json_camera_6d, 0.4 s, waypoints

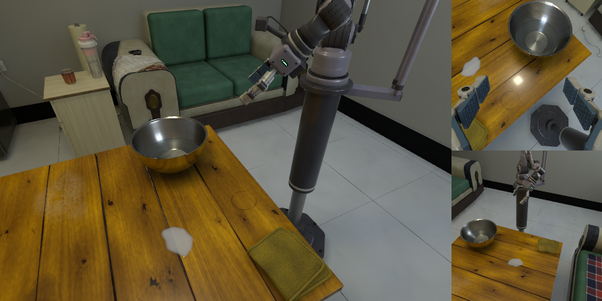R 55 -150 635, -64 46 61, 25 -63 74, 98. Camera 1227, -1 -80 -60
{"arm": {"position": [0.055, -0.150, 0.635], "rotation": [-0.728, -0.623, -0.284, 0.251, -0.629, 0.736], "gripper": 0.098}}

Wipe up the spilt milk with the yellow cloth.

{"arm": {"position": [0.093, -0.032, 0.622], "rotation": [-0.843, -0.397, -0.363, -0.007, -0.666, 0.746], "gripper": 0.095}}
